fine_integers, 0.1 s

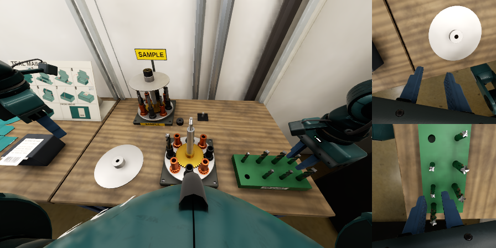R 295 -310 155, 0 1 -100, 98 20 0, 26. L 319 371 231, 0 -1 -100, -50 -87 0, 36. Base. Camera 109 3 487, 69 3 -72, 4 -100 0
29533,-30981,15503,-19769,-24298,-84,2556,31931,37073,23062,30309,-8079,76,3575,0,0,0

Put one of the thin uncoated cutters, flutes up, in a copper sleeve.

29226,-33083,12724,-19811,-24335,22,2556,31960,37109,23052,30317,-8081,68,3575,3,-1,0
